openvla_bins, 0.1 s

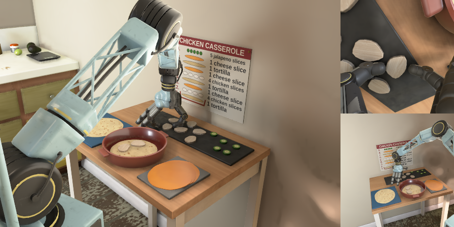R -15 59 1419, -5 92 39, -99 0 -12, 48, tips 0 -37 158, 30 122 159, 0 34 160, -30 124 157. Base. Camera 1496, 2 -92 -40

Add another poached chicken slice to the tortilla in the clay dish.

128 128 128 128 128 128 65 128 130 128 128 128 128 128 127 128 128 128 128 128 128 128
